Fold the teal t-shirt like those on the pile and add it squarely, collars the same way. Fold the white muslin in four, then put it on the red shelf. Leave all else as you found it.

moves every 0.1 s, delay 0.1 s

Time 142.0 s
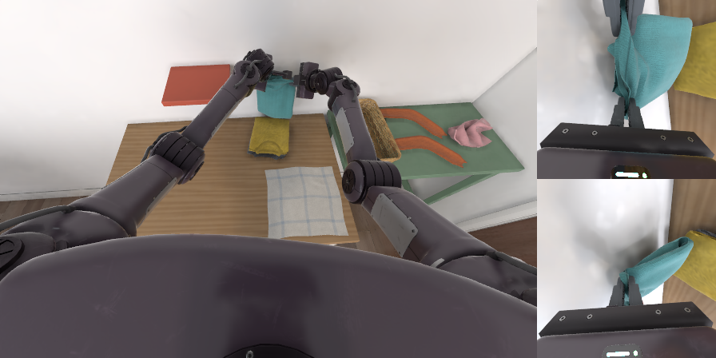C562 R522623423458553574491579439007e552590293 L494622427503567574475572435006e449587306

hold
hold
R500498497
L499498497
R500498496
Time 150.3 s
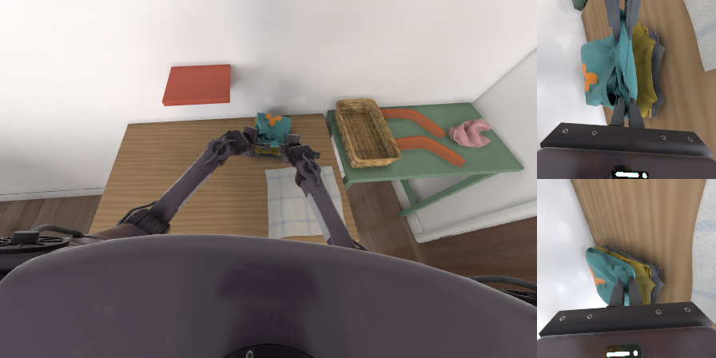C562 R516666379483566573491573432007e548621251 L488665383528573563474569432006e425615272

hold
hold
hold
R500499499
R500499500
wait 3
R500499498500501500500 L500499498
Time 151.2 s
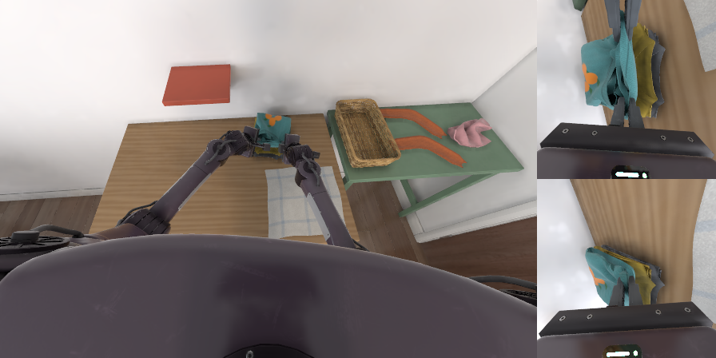C562 R516666379482566573491573432007e548621251 L488665383528572563474569432006e425615272

R500500497 L500500497501501500500
R500500495501501499500 L499500495
R500500494502501498500 L499500494502501499500
R500500493502501498500 L499500493502501498500
R500500493502501498500 L500501492502502498500
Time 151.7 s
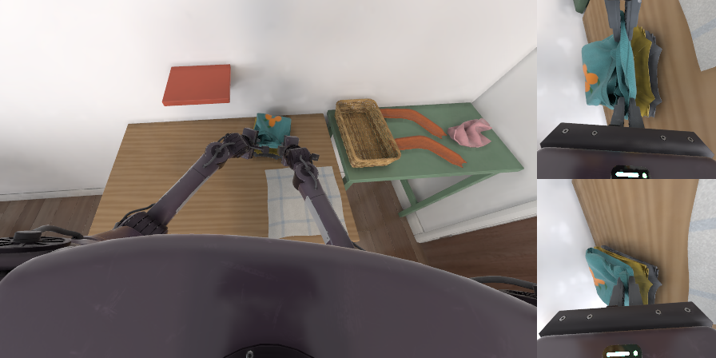C562 R515667378485565575491575434007e548621250 L487666381530571564474571434006e424615271

R500500494 L500500493502502498500
R499500494501501499500 L500500493
R500500495501502499500 L500499495501500499500
R501500497501501499500 L500500497501501499500
R501499498 L500500498
